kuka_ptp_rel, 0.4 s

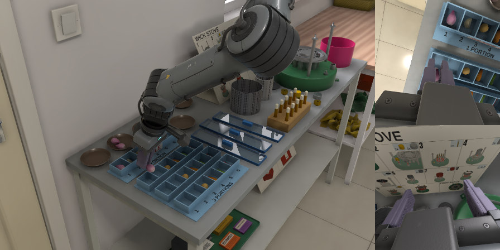R joints 5 64 -40 133 -53 -64 110, 350 -277 255, 48 -7 -87, 8 -99 12, 94. L joints -44 50 6 103 -31 -31 68, 245 481 92, 29 4 -96, 13 -99 0, 12. Torso joints 628. Base. Camera -356 1075 739, 51 -67 -53, -80 -60 0

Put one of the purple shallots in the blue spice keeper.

R: PTP_REL {A1 0.07, A2 -0.08, A3 0.03, A4 -0.05, A5 -0.10, A6 0.00, A7 0.03}
L: PTP_REL {A1 -17.67, A2 -5.69, A3 4.29, A4 4.11, A5 14.12, A6 6.53, A7 -10.00}
L: GRIP(10.0)
